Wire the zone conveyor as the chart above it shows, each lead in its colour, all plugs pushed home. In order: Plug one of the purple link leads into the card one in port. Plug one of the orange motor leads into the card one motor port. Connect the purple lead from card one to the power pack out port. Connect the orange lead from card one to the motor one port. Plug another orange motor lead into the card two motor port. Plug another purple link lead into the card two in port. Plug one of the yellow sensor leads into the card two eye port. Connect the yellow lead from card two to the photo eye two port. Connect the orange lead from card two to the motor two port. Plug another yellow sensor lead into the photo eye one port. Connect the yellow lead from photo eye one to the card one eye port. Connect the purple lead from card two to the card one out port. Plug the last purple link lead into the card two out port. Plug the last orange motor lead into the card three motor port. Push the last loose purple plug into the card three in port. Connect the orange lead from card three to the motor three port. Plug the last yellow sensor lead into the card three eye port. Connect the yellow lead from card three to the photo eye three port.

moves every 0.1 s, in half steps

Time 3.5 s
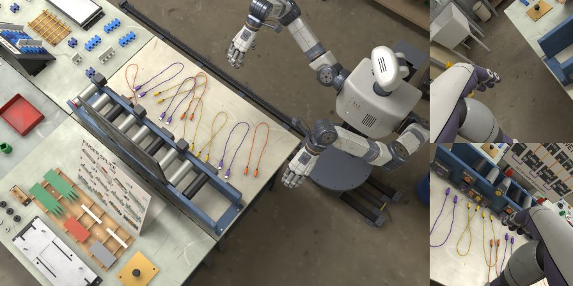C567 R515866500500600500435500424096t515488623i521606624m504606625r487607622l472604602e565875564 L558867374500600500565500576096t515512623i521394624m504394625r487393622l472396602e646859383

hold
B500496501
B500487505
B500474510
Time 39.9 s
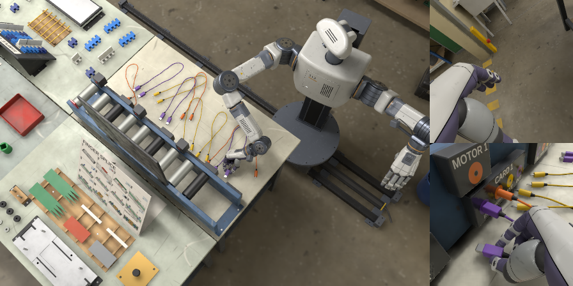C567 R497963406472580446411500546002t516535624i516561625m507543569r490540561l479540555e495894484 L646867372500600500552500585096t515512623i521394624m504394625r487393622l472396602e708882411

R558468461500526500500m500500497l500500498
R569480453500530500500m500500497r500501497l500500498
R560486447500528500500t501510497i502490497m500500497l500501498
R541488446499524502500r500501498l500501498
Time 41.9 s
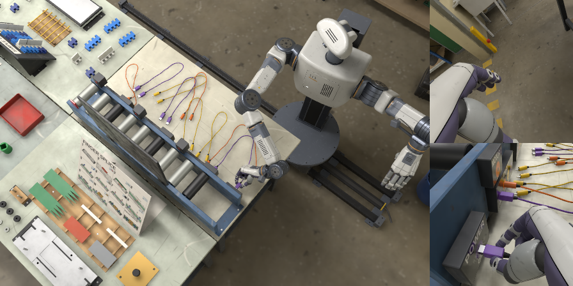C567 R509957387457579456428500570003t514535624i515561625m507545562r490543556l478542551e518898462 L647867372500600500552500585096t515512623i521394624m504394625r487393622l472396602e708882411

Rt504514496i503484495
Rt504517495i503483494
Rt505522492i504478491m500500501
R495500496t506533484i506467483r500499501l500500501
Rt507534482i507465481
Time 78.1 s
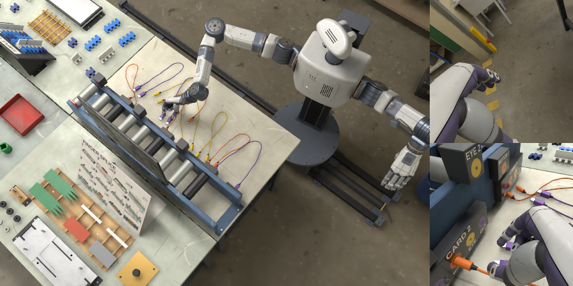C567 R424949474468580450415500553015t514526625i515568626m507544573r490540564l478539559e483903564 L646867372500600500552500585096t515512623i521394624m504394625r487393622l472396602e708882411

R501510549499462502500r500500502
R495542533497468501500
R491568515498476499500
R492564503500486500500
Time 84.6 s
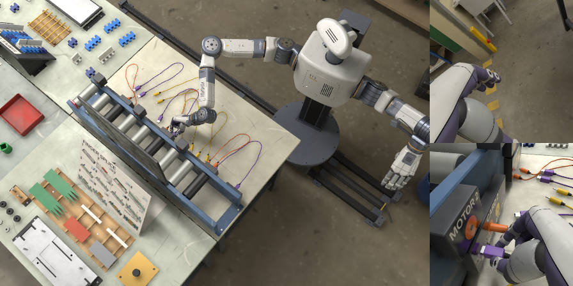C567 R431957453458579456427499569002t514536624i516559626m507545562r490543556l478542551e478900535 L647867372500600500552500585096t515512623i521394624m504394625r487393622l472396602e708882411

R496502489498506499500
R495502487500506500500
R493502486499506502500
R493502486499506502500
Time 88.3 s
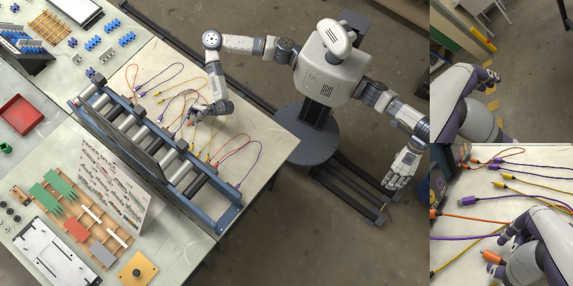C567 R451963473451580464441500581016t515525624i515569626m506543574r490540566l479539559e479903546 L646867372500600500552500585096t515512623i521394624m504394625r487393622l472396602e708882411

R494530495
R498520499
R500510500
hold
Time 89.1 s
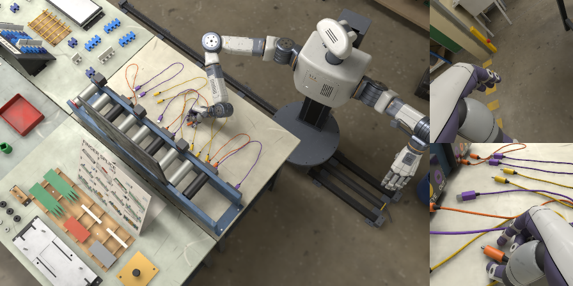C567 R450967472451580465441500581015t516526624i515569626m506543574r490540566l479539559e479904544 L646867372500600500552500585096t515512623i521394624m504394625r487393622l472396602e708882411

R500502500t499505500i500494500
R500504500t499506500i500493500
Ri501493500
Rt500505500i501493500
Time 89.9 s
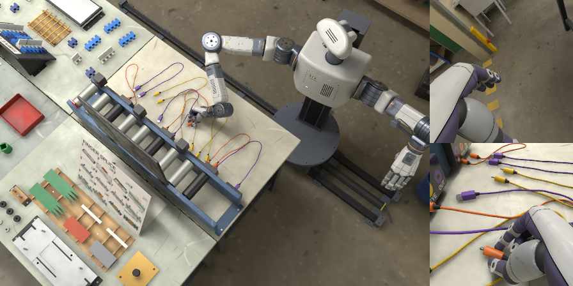C567 R450968472451580464441500581003t516533625i516558626m506544574r490540565l478539559e479904544 L646867372500600500552500585096t515512623i521394624m504394625r487393622l472396602e708882411

R502496501t501519493i503483493m500500497l501501497
R507486503m500500497r500500497l501501498
R516476508500498500500t500513496i501489496m500500497r500500497l501501498
R530480516500486500500t501507498i501493498m500500497l500500498
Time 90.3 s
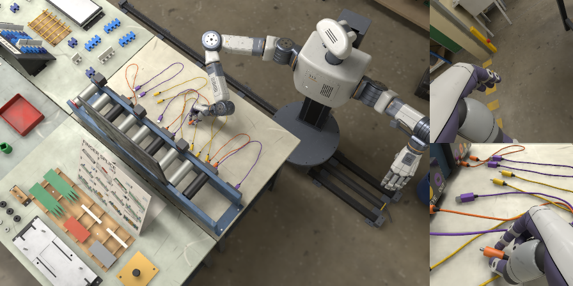C567 R453964473452580464440500580002t515534624i516558626m506544569r490540561l479540555e479904546 L646867372500600500552500585096t515512623i521394624m504394625r487393622l472396602e708882411

R544490523500474500500t501508498m500500497r500500497l500500498
R552498526500466500500i501492497m500500497l500500498
R553502525500464500500t501508498m500500497r500501498
R551504524500466500500
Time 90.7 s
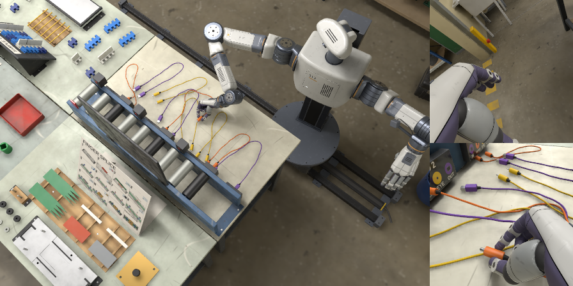C567 R464964478462580453422500563003t515533624i516558625m506544566r491541558l479540553e482906559 L646867372500600500552500585096t515512623i521394624m504394625r487393622l472396602e708882411

R547508522500468500500i501492498m500501498r499501499l500501499
R534514516498480499500
R520518509
R507514503500498500500t502508498m500500499r500501499
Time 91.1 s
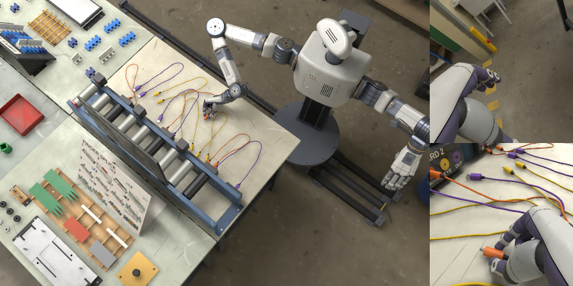C567 R471967481468580449415500553003t515533624i516558626m506545564r490541558l479541552e485908568 L646867372500600500552500585096t515512623i521394624m504394625r487393622l472396602e708882411

hold
R500502500
hold
Rt501507498i501494498
Rt500502499i500498499
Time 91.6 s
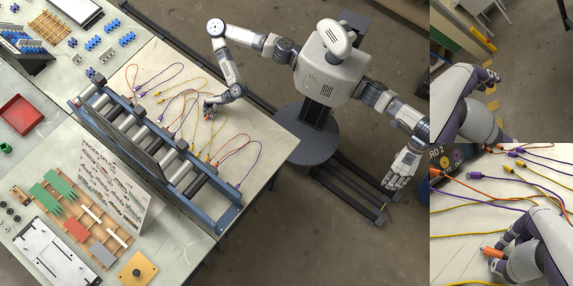C567 R471967481468580449415500553003t516533624i516558626m506545564r490542557l479541552e485908567 L646867372500600500552500585096t515512623i521394624m504394625r487393622l472396602e708882411

Rt500499500i500501500
Rt500497500i500503500
Rt500495500i499505500
Rt500492500i499509500m500500502r500499504l500498502
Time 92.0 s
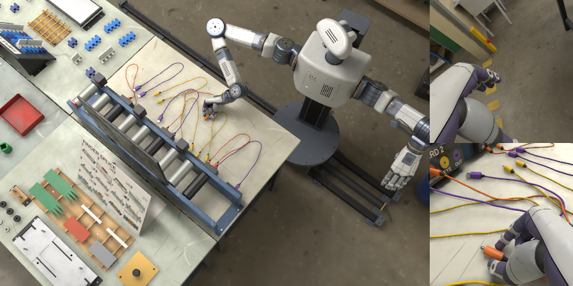C567 R471967481468580449415500553007t516531624i516561626m506545564r490542557l479541552e485908567 L646867372500600500552500585096t515512623i521394624m504394625r487393622l472396602e708882411

Rt499495500i499506500m500499507l500498505
Rt500499500m500500505
Rm500500502r500500502
Rt500501500m500500502r500500502l501500502
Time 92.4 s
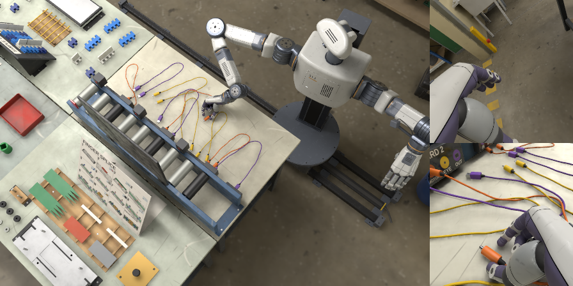C567 R471967481468580449415500553015t515526624i515568626m507544569r490541561l478539556e485908567 L646867372500600500552500585096t515512623i521394624m504394625r487393622l472396602e708882411

Rr500500502
Rr500500502l500500502
R502498501m500500502r500500502l500500502
R505490504m500500502r500500502
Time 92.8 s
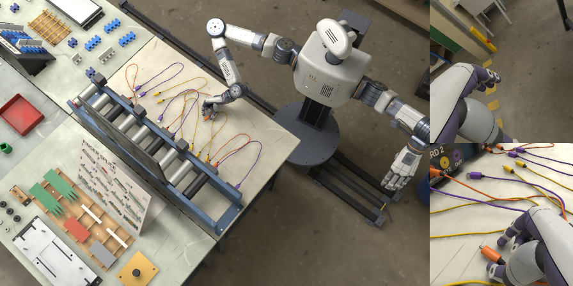C567 R471967481468580449415500553015t515526625i515568626m507544571r490541564l478539559e485908568 L646867372500600500552500585096t515512623i521394624m504394625r487393622l472396602e708882411

R505478504m500500502
R494468495497498501500m500500502r500499501
R478464476497496501500r500499501
R456472453496494503500m499500502
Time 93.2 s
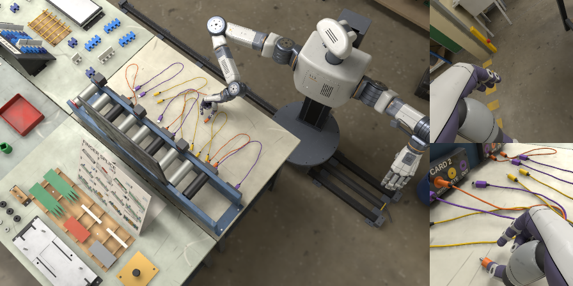C567 R468960478469579447414501551015t515526625i515568626m507543573r490540566l479539560e485907569 L646867372500600500552500585096t515512623i521394624m504394625r487393622l472396602e708882411

R441484433494492504500e484482459 Le500500500
R433492422492492503500m500500501
R431492421491492505500
R432494424493492506500
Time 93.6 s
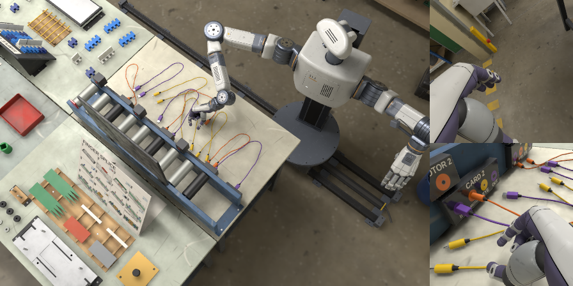C567 R454958462470575441411500546015t515526625i515568626m506543574r490540566l479539560e482904559 L646867372500600500552500585096t515512623i521394624m504394625r487393622l472396602e708882411

R435496427494492504500
R439504432494492504500
R451514444494494504500
R470524466e494498466
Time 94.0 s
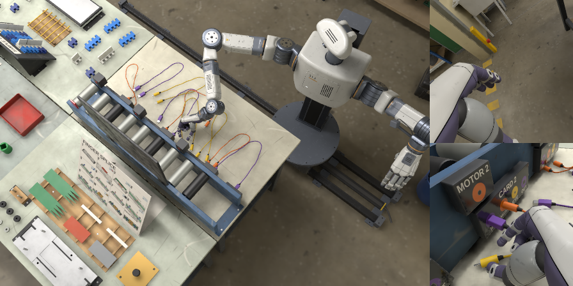C567 R442959448471572437409500541015t515526625i515568626m507543574r490540566l479539560e479903548 L646867372500600500552500585096t515512623i521394624m504394625r487393622l472396602e708882411

R487526485e497498479
R497516496
hold
hold
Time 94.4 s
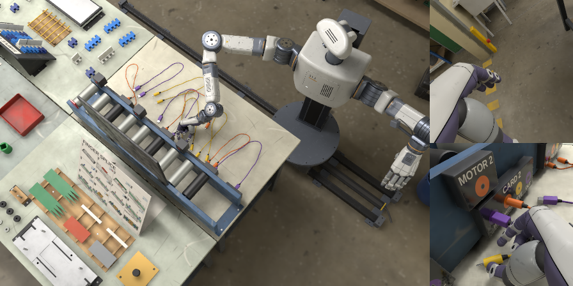C567 R441962447471572437409500541015t515526625i515568626m507543574r490540566l479539560e479903545 L646867372500600500552500585096t515512623i521394624m504394625r487393622l472396602e708882411

hold
hold
hold
hold
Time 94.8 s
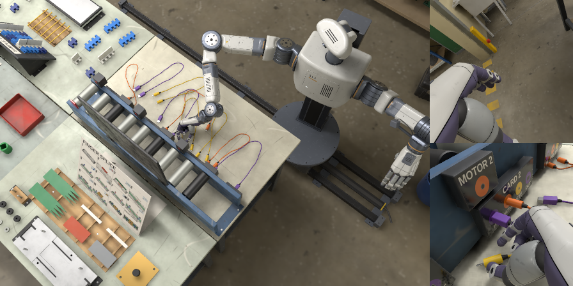C567 R441962447471572437409500542015t515526625i515568626m507543574r490540566l479539560e479903545 L646867372500600500552500585096t515512623i521394624m504394625r487393622l472396602e708882411

hold
hold
hold
hold
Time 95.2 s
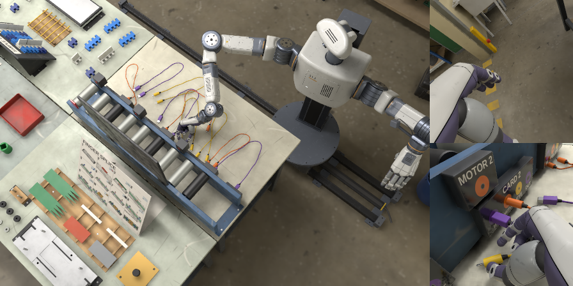C567 R441962447471572437409500542015t515526625i515568626m507543574r490540566l479539560e479903545 L646867372500600500552500585096t515512623i521394624m504394625r487393622l472396602e708882411

hold
hold
hold
hold
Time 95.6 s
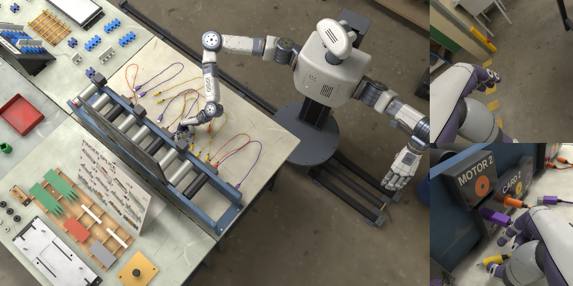C567 R441962447471572437409500542015t515526625i515568626m507543574r490540566l479539560e479903545 L646867372500600500552500585096t515512623i521394624m504394625r487393622l472396602e708882411

hold
R496518494
R494534489
R496532489
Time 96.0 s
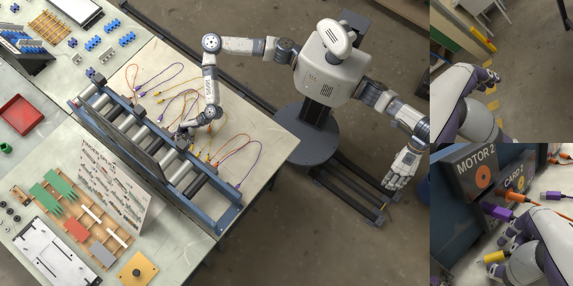C567 R441966446471572437409500541015t515526625i515568626m507543574r490540566l479539560e478904543 L646867372500600500552500585096t515512623i521394624m504394625r487393622l472396602e708882411

R498520495
R500510500
hold
hold
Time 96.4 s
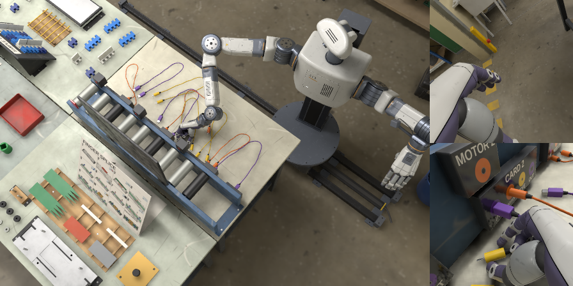C567 R441968445471571436409500542014t516526624i515567626m507543574r490540566l479539560e478905542 L647867372500600500552500585096t515512623i521394624m504394625r487393622l472396602e708882411

Rt499500500
hold
Rt499503500i500496500
R500504500t499505500i500494500
R500502500500500500500t499505500i500493500
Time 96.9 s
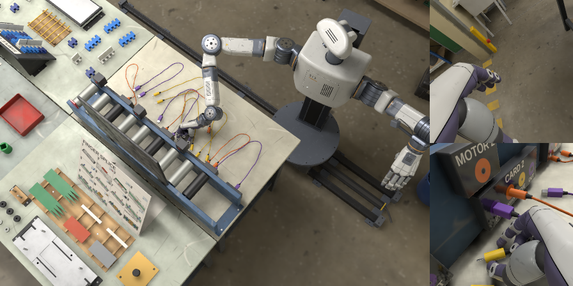C567 R441968446471571436409500542011t516528625i515565626m507543574r490540566l479539560e478905542 L647867372500600500552500585096t515512623i521394624m504394625r487393622l472396602e708882411

Rt499505500i500493500
R500504500t499505500i501493500
Rt500502499i501496499
R500506500t500511497i502487496m500500498r500500499l500500499
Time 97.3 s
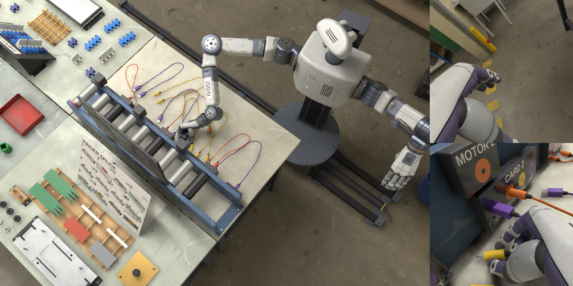C567 R441968446470571436409499542005t516531625i516559627m507543575r490540566l479539560e478905542 L647867372500600500552500585096t515512623i521394624m504394625r487393622l472396602e708882411

Rt501520493i504479492m500500497r500500497l501500497
Rt501524492i504476490m500500497
Rm500500497r500500497l501501497
Rm500500497r500500497l501500497
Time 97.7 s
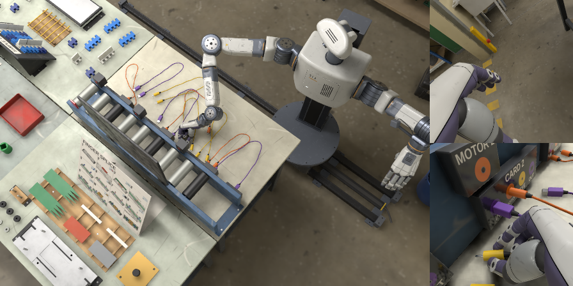C567 R441968445471571436409500541002t517532625i518556626m507544571r490540563l479539556e478905542 L647867372500600500552500585096t515512623i521394624m504394625r487393622l472396602e708882411

R497502501m500500497r500500497l500500498
R497498501m500500497r500500497l500500498
R502494505
R510490511t500519493i502482492m500500497r500501497l500501498
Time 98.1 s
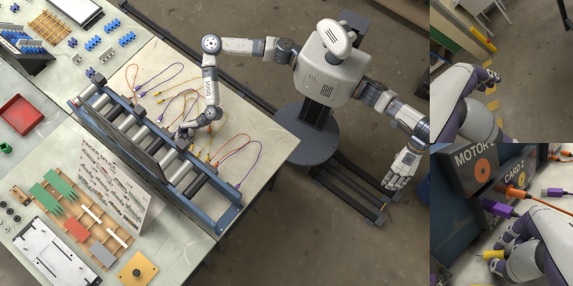C567 R441967446471571436409500542002t516533625i517556626m507544567r490540559l479540554e478905543 L646867372500600500552500585096t515512623i521394624m504394625r487393622l472396602e708882411

R511470514t500513496i501488496m500500497l500501498
R507442512t500512497i502489497m500500497
R497418512500504500500m500501498r499501499l500501499
R487400514500508500500i502488496m500501498e506472525
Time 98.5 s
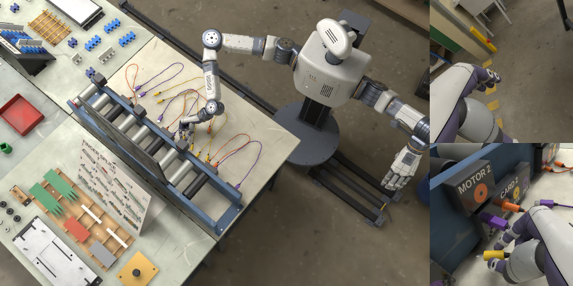C567 R442959448470571436409500542003t516532625i516557626m507544564r490541557l479541552e479902548 L646867372500600500552500585096t515512623i521394624m504394625r487393622l472396602e708882411

R472408531500516500500r500501499l500501499
R456430552503526499500
R444462568503534499500t500514495i501487495r500502499
R437486577500538500500t500513496i501489496
